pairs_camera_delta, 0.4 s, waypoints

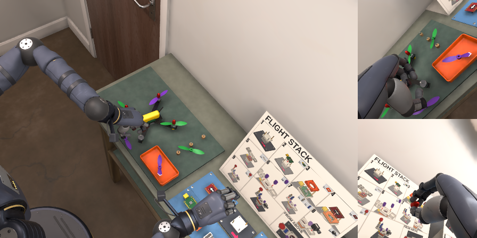R 153 232 1098, 71 1 71, 54 -64 -54, 5, tips 13 36 124, 24 56 125, 6 56 125, -10 43 56, -22 42 51. L -158 55 1312, -6 54 84, -92 31 -26, 10, tips 18 -29 107, 18 -65 108, 7 -44 74, -10 -41 66, -21 -39 59. Camera 1246, 6 -54 -84

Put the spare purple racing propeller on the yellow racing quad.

R: position x=+0 y=+0 z=+0 grip=-5 thumb thumb_x=+1 thumb_y=+7 thumb_z=-2 index index_x=-2 index_y=-3 index_z=-1 middle middle_x=+0 middle_y=-3 middle_z=-1 ring ring_x=+0 ring_y=+0 ring_z=+0 little little_x=+1 little_y=-1 little_z=+1 | L: position x=-48 y=-31 z=+24 rotation rx=+1.6 ry=-11.1 rz=-16.5 grip=+1 thumb thumb_x=+0 thumb_y=+0 thumb_z=+0 index index_x=+0 index_y=+0 index_z=+0 middle middle_x=+0 middle_y=+0 middle_z=+0 ring ring_x=+0 ring_y=+0 ring_z=+0 little little_x=+0 little_y=+0 little_z=-1
